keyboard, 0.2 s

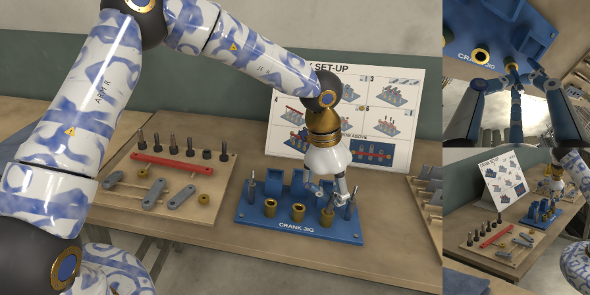R 242 451 501, 27 96 -2, 94 -26 -24, 11, tips 0 -11 144, 12 8 145, -13 7 145. Base. Camera 537, 0 54 84, 100 0 0

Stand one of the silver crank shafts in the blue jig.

> d1 f5 x11 thumb 0 1 1
